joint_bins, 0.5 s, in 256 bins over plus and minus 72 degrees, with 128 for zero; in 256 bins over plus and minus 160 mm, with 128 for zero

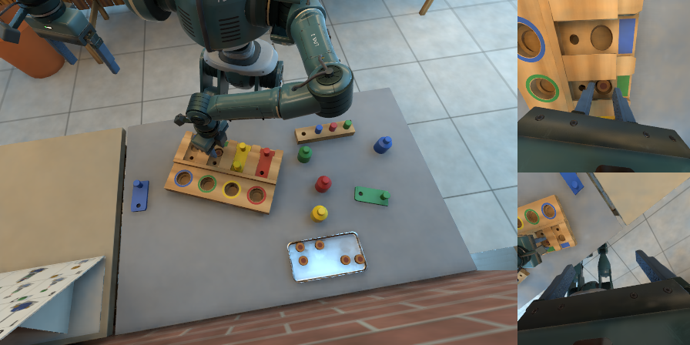R joints 137 49 -106 111 -55 98 -120, 364 -203 315, 0 0 -100, 0 -100 0, 110. L joints 97 28 -108 112 -89 73 -20, 385 73 52, -1 -1 -100, -97 22 1, 33. Torso joints 390. Base. Camera 694 323 728, -36 -13 -92, -28 96 -3

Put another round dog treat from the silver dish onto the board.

128 128 128 128 128 128 128 255 138 145 128 125 135 139 106 77 129 128 128 128
